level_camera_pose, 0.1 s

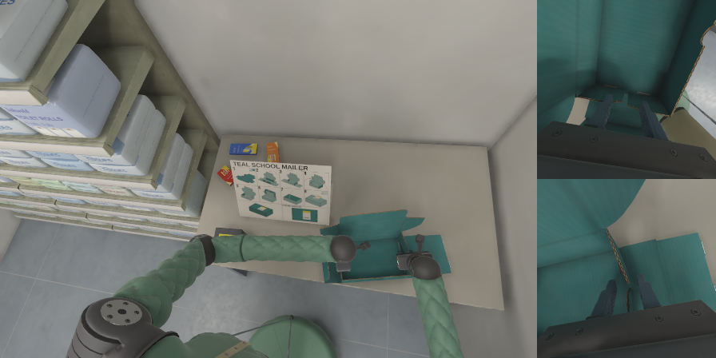R 284 1281 245, -2 90 43, 100 0 6, 36. L 39 1242 227, 0 100 4, 3 4 -100, 46. Base. Camera 1325, -17 89 42, 98 19 0
R571820311498590543600500506036 L510810307500600504503504400046 B500500500

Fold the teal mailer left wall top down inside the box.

R571821311497590543600500506036 L509812307499600504503504400047
